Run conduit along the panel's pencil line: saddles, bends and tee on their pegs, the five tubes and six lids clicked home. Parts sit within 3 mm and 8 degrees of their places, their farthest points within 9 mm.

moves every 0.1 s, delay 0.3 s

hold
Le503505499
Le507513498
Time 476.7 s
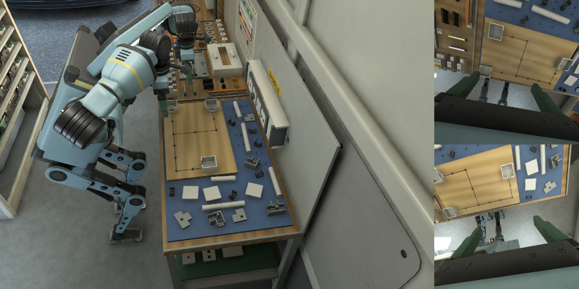C546 R453672459500600499517499402110e413640398 L467687525500600500516500401110e441657594

Le510518496
Le509518496
hold
Le502505499
hold
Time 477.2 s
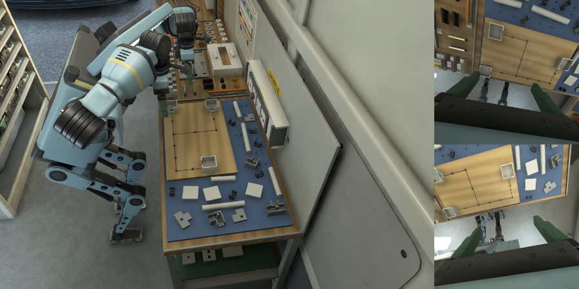C546 R453672459500600499517499402110e413640398 L467687525500600500516500401110e444661593

hold
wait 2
B500498500
B500495500
B500492500
B499490500
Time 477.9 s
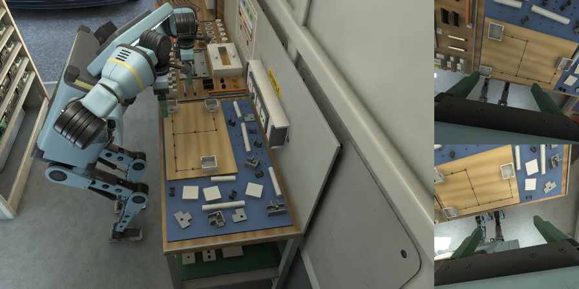C546 R453672459500600499517499402110e413640398 L467687525500600500516500401110e446664592

B499488500
B499486499
B499484499
B499482500
B499479500
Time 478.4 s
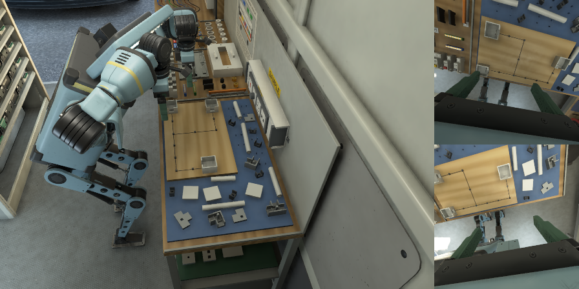C546 R454672455500600499517499402110e413640393 L467687520500600500516500401110e446664587

B499477500
B499475499
B499473499
B499472500
B498470500
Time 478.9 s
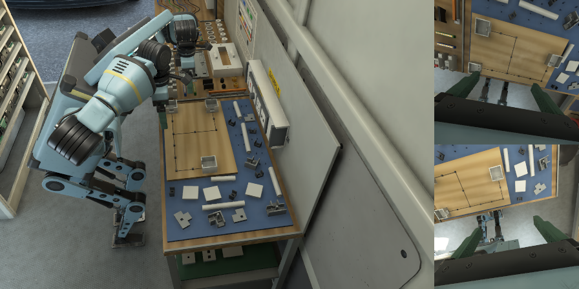C546 R455672444500600499517499401110e414640383 L469687510500600500516500401110e447664577

B498468499
B498467499
B498466499
B498465499
B498463500
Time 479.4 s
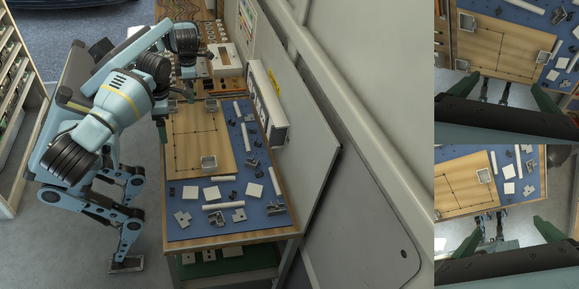C546 R457672428500600499517499401110e416640367 L471687493500600500516500401110e450664560

B498463500
B498462499
B498461499
B498460499
B498461499
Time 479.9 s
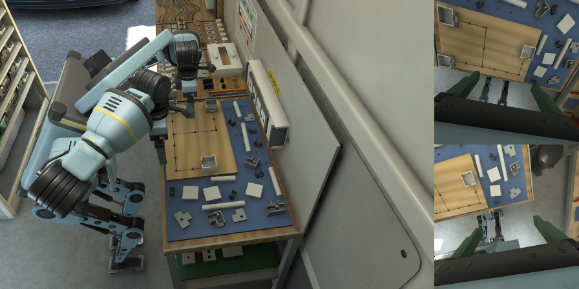C546 R459672408500600499517499401110e418640347 L473687473500600500516500401110e452664541

B498461499
B498461500
B498461500
B498461499
B498462499
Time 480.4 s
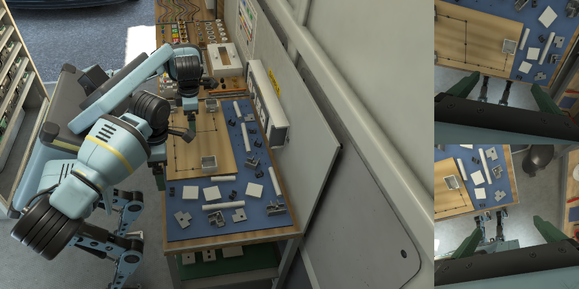C546 R461672386500600499516499401110e420640325 L475687451500600500515500401110e455664519

B498462499
B498463499
B499464499
B499465499
B498465500
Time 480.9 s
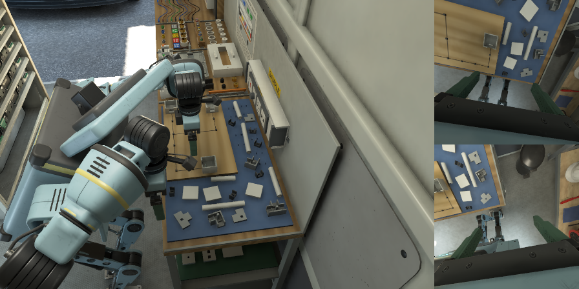C546 R463672364500600499516499401110e422640303 L478687430500600500515500401110e457664497

B498467500
B498469499
B498470499
B499472500
B499474500
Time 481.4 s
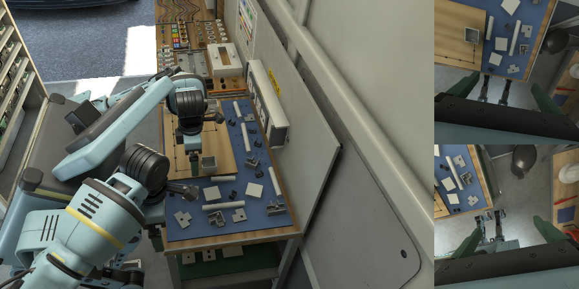C546 R465672344500600499516499401110e424640284 L480687410500600500515500401110e460664477

B499475499
B499477499
B499480500
B499482500
B499484500
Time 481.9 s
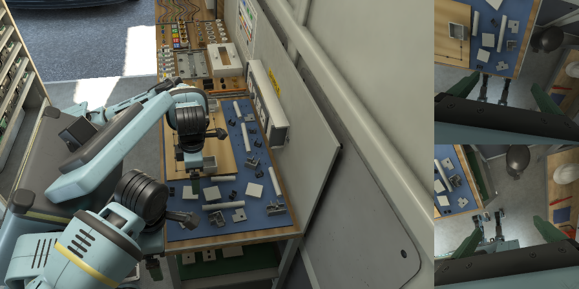C546 R467672329500600499516499401110e425640269 L482687394500600500514500401110e462664462

B499486500
B499488499
B500491499
B500494500
B500496500
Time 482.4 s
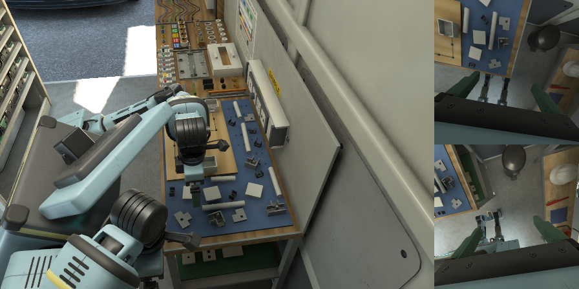C546 R468672319500600499515499401110e426640259 L483687385500600500514500401110e462664452

hold
hold
hold
L503507503500499500460e499499505
L507517506500497500460e497497511
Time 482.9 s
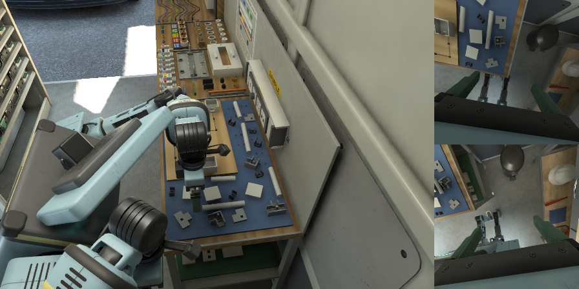C546 R468672316500600499515499401110e426640256 L483687381500600500514500401110e463664449

L512528510500496500460e496498517
L515537514500495500471e499506519
L517542516500493500500
L518544516500493500500
L517546516500494500500
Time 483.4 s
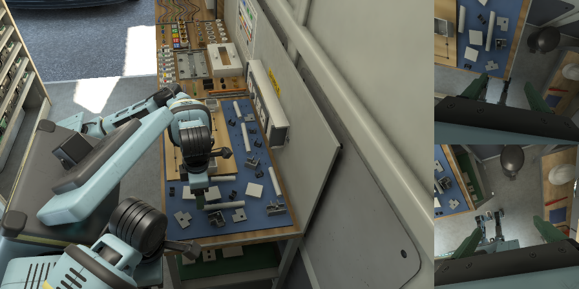C546 R468672316500600499515499401110e426640256 L486694384500600500518500402071e462664453

L516546515500494500500
L514546513500494500500e502523513
L512546511500495500500e502522510
L509542509500497500500e502521506
L506535506500498500500
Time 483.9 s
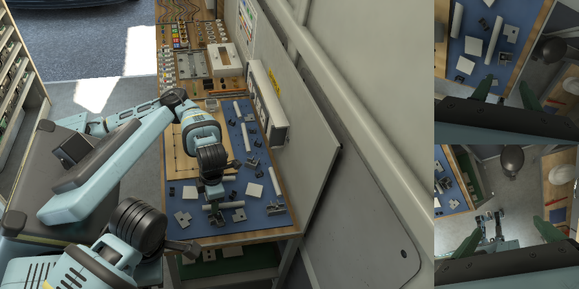C546 R468672316500600499515499401110e426640256 L496718393500600500530500405057e464676462

L503524503
L501515501
L500506500
hold
hold
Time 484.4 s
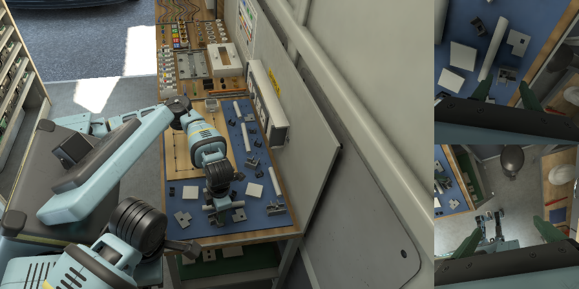C546 R468672316500600499515499401110e426640256 L500739397499600500536500407057e465687466

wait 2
L502504499500499500500
L503510499
L502518499
L501522500
L500519500
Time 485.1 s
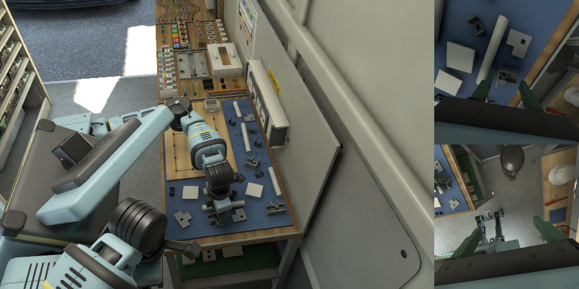C546 R468672316500600499515499401110e426640256 L500741397500600500536500407057e465688466

L500512500
L500506500499500499500
hold
hold
L500499500500500500480
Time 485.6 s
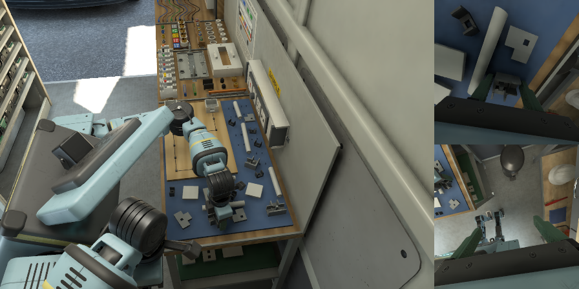C546 R468672316500600499515499401110e426640256 L501750396500600500537500407057e466693465

hold
hold
hold
hold
hold
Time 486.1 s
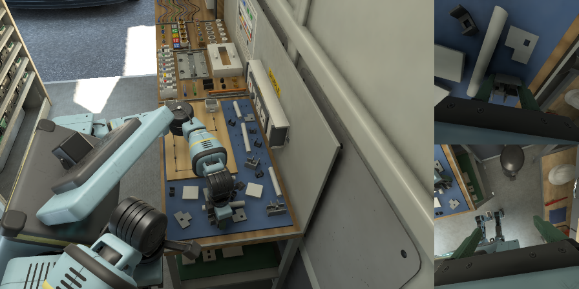C546 R468672316500600499515499401110e426640256 L501751397500600499537499407047e465693466

L500491500e500491499
L500480502
L499471511500505500500
L499467523500511501500
L499473534500515500500
L498484539500517500500
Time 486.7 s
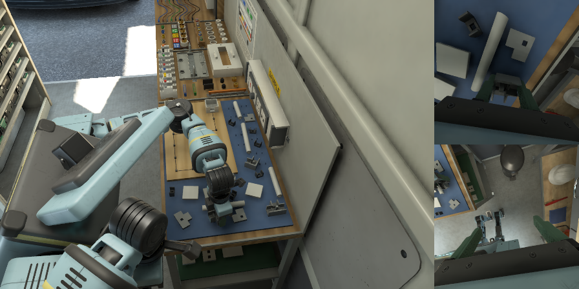C546 R468672316500600499515499401110e426640256 L501745397500600499536499407047e465690466

L497492541501519501500
L498496541501519500500e483499529
L498499541500518500500e482500528
L498499541500518500500e481502527
L497500541500519500500e481503525
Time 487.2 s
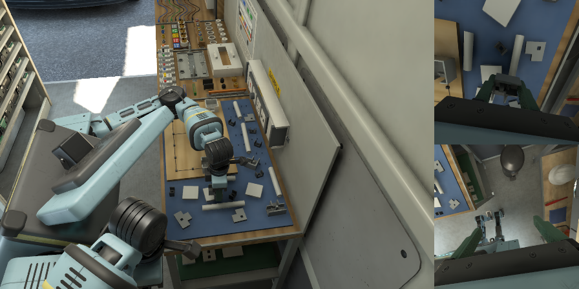C546 R468672316500600499515499401110e426640256 L500734417500600499505499400047e458686480

L498501541500519500500
L498501542501519500500
L498500542501519500500
L498500541500519501500
L498500541500518500500
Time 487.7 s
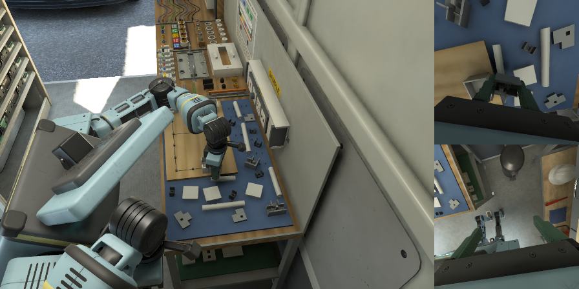C546 R468672316500600499515499401110e426640256 L498734440500600499470499405047e447688495

L498500541500518500500e478499517
L497500541501519500500
L498500541501519500500
L498501541500519500500
L498500541500519500500
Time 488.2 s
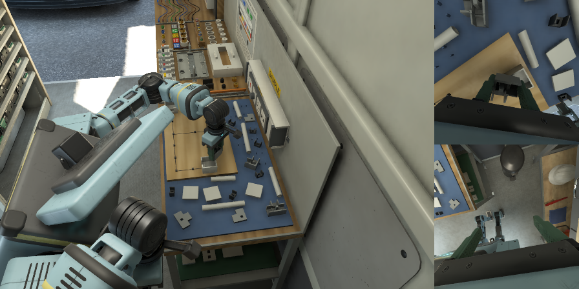C546 R468672316500600499515499401110e426640256 L497734463500600499438499421047e435690506

L498500541500519500500
L498500541500519500500
L497501541501519500500
L497504541501519500500
L498508540500518500500e490502505
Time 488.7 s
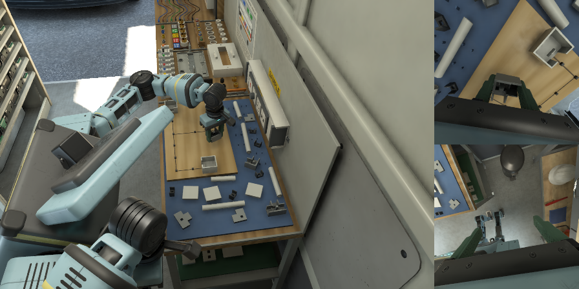C546 R468672316500600499515499401110e426640255 L495734486500600499414500448047e424691512

L498515535500516500500e492502504
L498520527501513500500
L499518516501508500500
L500514507500503500500
L500507502
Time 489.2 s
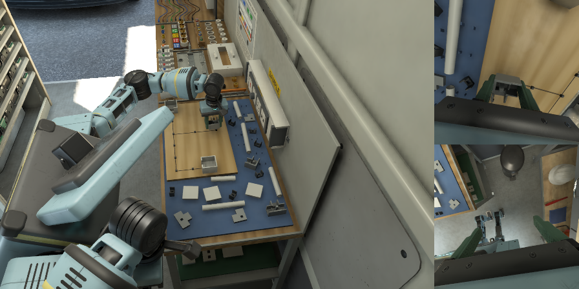C546 R468672316500600499515499401110e426640256 L494739506500600499402500479047e418693515

L500502500
hold
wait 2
L502502499
L504504498500501499500
L503505499
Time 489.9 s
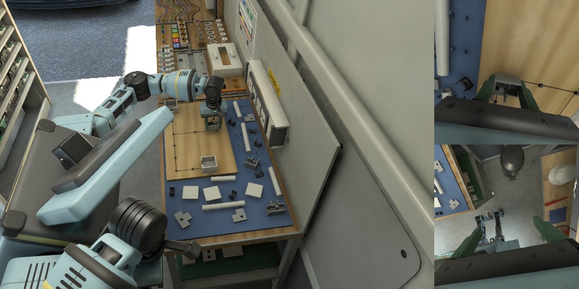C546 R468672316500600499515499401110e426640256 L494744509500600499401500483047e417695516

L501506500
L500508500
L500509500
L500511500
L500513500
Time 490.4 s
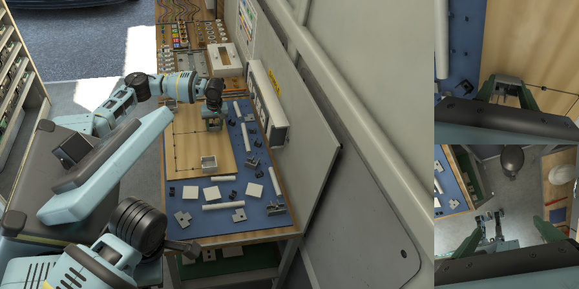C546 R468672316500600499515499401110e426640256 L495747509501600499401501484047e417696516

L500513500
L500513500500500501500
hold
hold
L500507500
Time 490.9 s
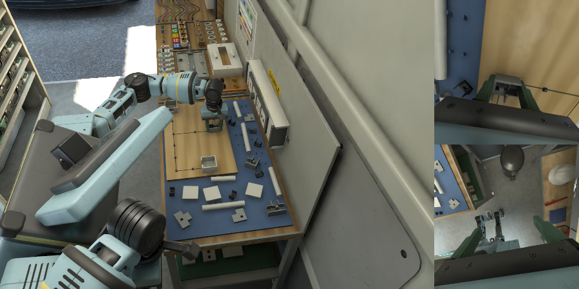C546 R468672316500600499515499401110e426640256 L495747509501600499401501484047e418696516

L500502500500500500510
L500501500500500500506
L500500500
hold
L500498500
L500491500
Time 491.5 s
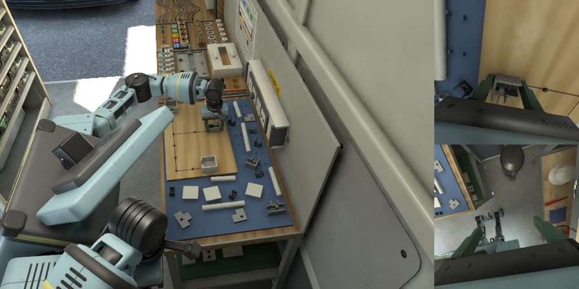C546 R468672316500600499515499401110e426640256 L495748509500600499401500484054e418696515

L500483500
L501474500
L502469501500498500474e504488498
L506476503500494500500e506487497
L510487507500489500500e509493495
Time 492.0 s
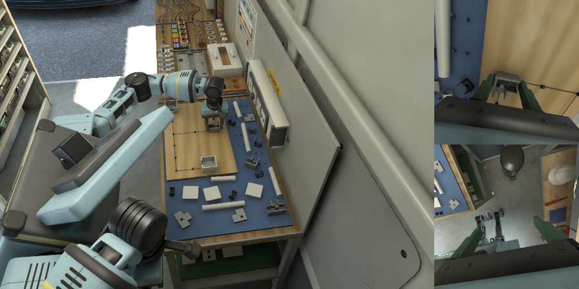C546 R468672316500600499515499401110e426640256 L495744509500600499401500484053e418695515

L514494509500485500500
L516498511500482500500
L516501511501482500500
L516500511501482500500
L516500511500483500500
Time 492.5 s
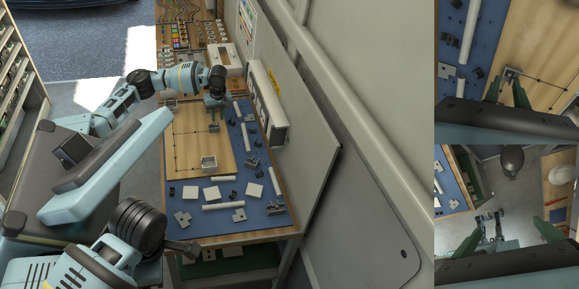C546 R468672316500600499515499401110e426640256 L499733512501600499405500469027e422691513

L516500511500483500500
L516500510501482499500
L516501510501482499500
L514503509500484500500
L512506508500487500500
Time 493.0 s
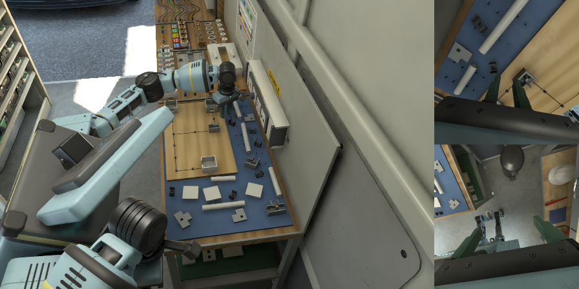C546 R468672316500600499515499401110e426640256 L508733518500600499421499439027e432690508

L508515505501492500500
L503522502
L501520501
L500514501
L500507500
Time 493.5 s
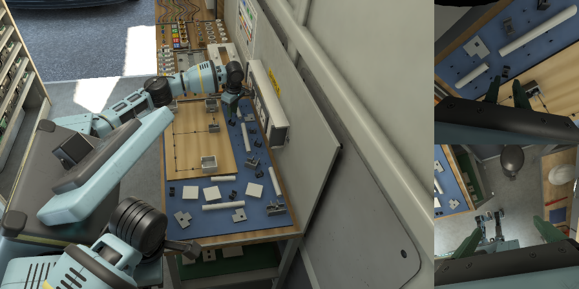C546 R468672316500600499515499401110e426640256 L515737522501600499440500420027e441691502

hold
hold
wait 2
L500504500
L500509500e498500501
L500514501
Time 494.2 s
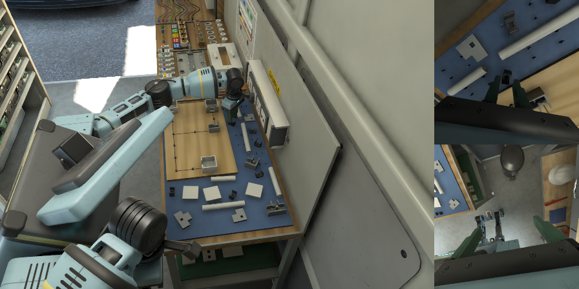C546 R468672316500600499515499401110e426640256 L515743523501600500440500420027e440694502

L500515500
L500512499499500500500
L499507500
L500503500
hold
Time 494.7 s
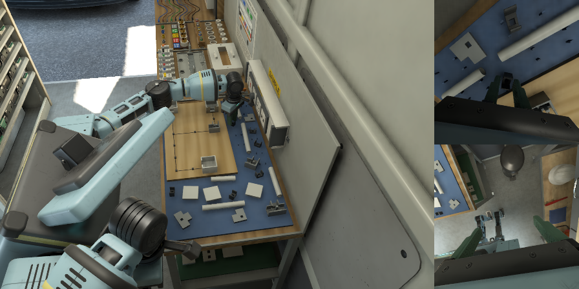C546 R468672316500600499515499401110e426640256 L515748523501600500440500420027e440696502

hold
L500500500500500500482
hold
hold
hold
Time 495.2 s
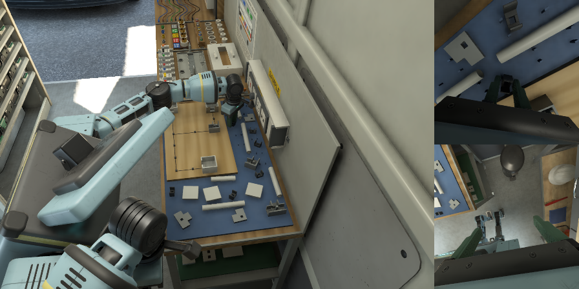C546 R468672316500600499515499401110e426640256 L515750523501600499440500420027e440697502

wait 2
L500491500
L499481499500499500500
L492472492500496500500
L483467485500494500500
L474472477500490500500
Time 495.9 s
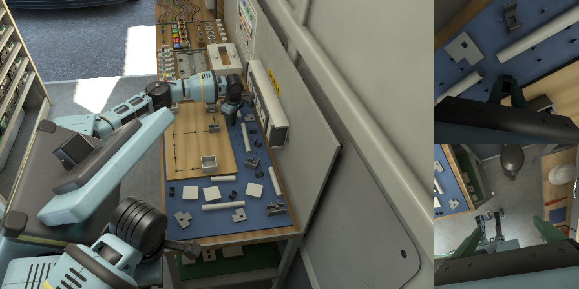C546 R468672316500600499515499401110e426640256 L515749523501600499440500420017e440696502

L468482470500487500500
L463491467499486500500e465498520
L461496465499486500500e467498517
L461499464499485501500e468499514
L461501464499485501500
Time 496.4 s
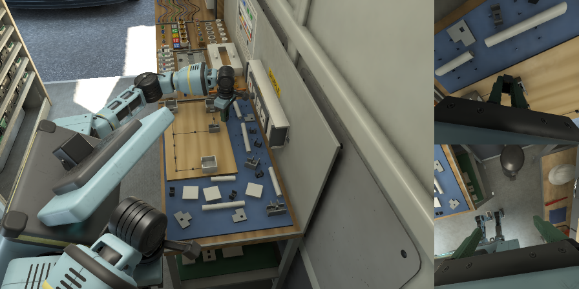C546 R468672316500600499515499401110e426640256 L504735513501600500453501412017e427692511

L461500463499485501500
L460500464499484501500
L461500464499485501500
L461501464499485500500
L461505464499485500500
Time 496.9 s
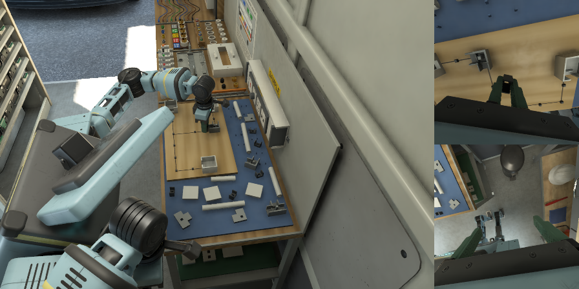C546 R468672316500600499515499401110e426640256 L483734493501600500479500402017e411692518

L462508465499485501500
L469514471499488501500
L476520478499491501500
L486520487499495501500
L494515494
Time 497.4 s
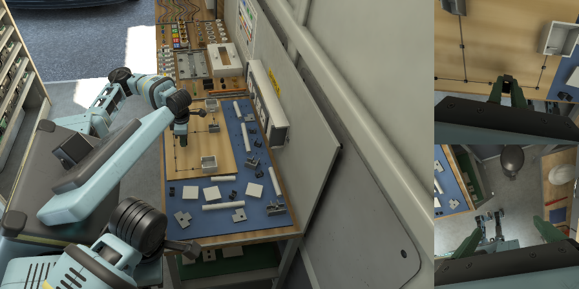C546 R468672316500600499515499401110e426640256 L462736474501600500507500400017e401693520

L499508498500499500500
hold
L500500500
hold
hold
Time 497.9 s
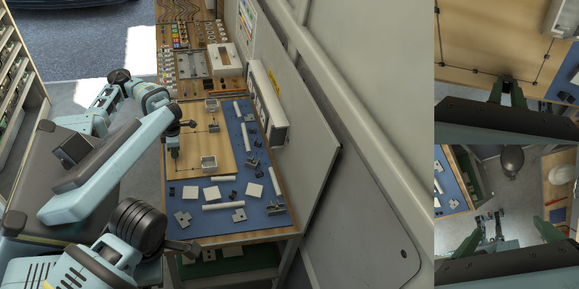C546 R468672316500600499515499401110e426640256 L456744467500600500516499401017e399695520

L500503501
L500506501
L499508500
L499509500
L500511500e499499501
L499513500
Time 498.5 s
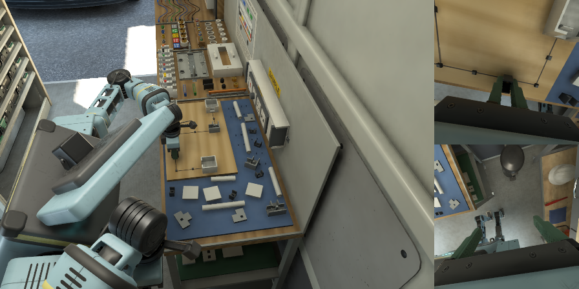C546 R468672316500600499515499401110e426640256 L455746467500600500516500401017e399696520

L499510500
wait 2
L500505500
L500501500500500500510
L500501500500500500506
hold
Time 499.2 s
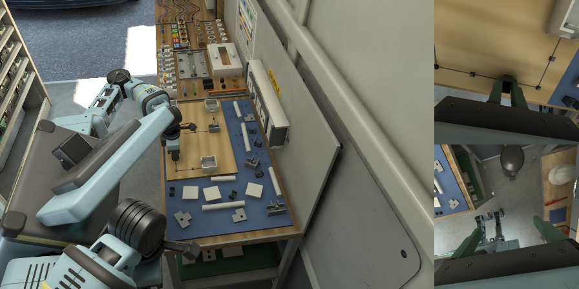C546 R468672316500600499515499401110e426640256 L456748468501600500516500401017e399696521

hold
hold
L500500500
L500498500
L500491500
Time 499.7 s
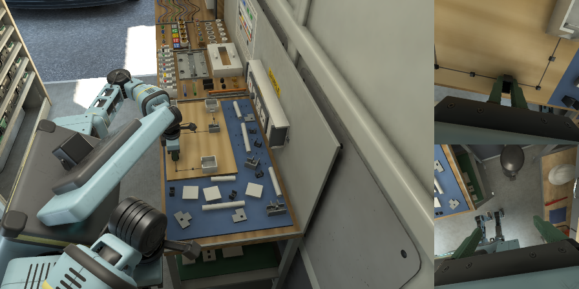C546 R468672316500600499515499401110e426640256 L456748468501600500516500401020e399696521

L500483500
L501473499
L501467495500500501515
L503475479500502505500
L505487462499503508500
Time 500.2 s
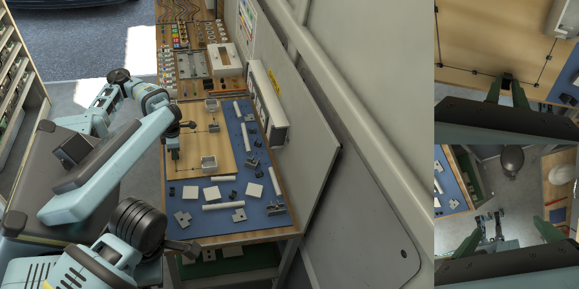C546 R468672316500600499515499401110e426640256 L455744468501600500516500401023e399695521

L506495453499504510500e556489481
L506499452499504511500e557489475
L506500451499504511500e555492471
L506500451499505511500
L505501454498504510500
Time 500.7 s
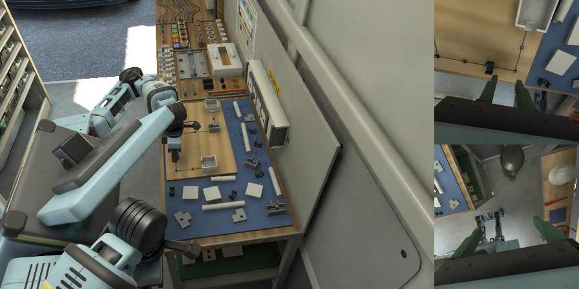C546 R468672316500600499515499401110e426640256 L457733453491600499512500401038e417690515

L503505460498503509500
L497515476499502505500
L493523491
L493521499
L495514500
